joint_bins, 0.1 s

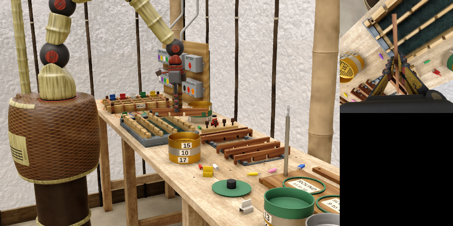R joints 41 14 38 92 0 36 14, 439 -354 153, 1 -1 -100, 82 58 0, 9. Torso joints 306. Base. Camera -895 -1664 605, 68 69 -25, 71 -71 -3

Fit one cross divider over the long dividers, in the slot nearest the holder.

124 122 132 137 128 122 101 1 128 128 128 128
